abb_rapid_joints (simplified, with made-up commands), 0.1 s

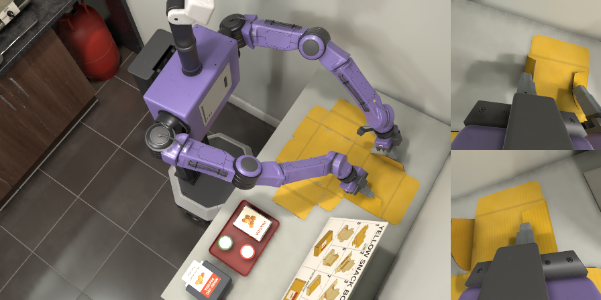R joints 81 -5 69 42 -117 -50 98, 738 25 29, 74 4 -67, -8 -99 -14, 0. L joints 105 11 28 52 -31 -32 25, 756 191 67, 52 -12 -84, -8 -99 9, 0. Torso joints 773. Base. Camera 607 -582 1531, -26 31 -91, 87 50 -8
T_ROB_R: MoveAbsJ [80.5,-4.9,68.7,42.2,-117.5,-50.0,97.8], v10, fine, tool0;
T_ROB_R: g_MoveTo 0.0;
T_ROB_L: MoveAbsJ [104.8,10.6,27.9,51.7,-31.0,-32.2,25.3], v10, fine, tool0;
T_ROB_L: g_MoveTo 0.0;
Set_torso [773.2];
Set_base [0.0,0.0,0.0];

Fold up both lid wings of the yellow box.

T_ROB_R: MoveAbsJ [79.8,-5.7,68.8,40.3,-116.7,-49.3,96.2], v80, fine, tool0;
T_ROB_L: MoveAbsJ [99.5,7.6,29.6,47.3,-29.7,-31.0,25.2], v300, fine, tool0;
T_ROB_L: g_MoveTo 0.4;
Set_base [0.1,0.0,0.0];
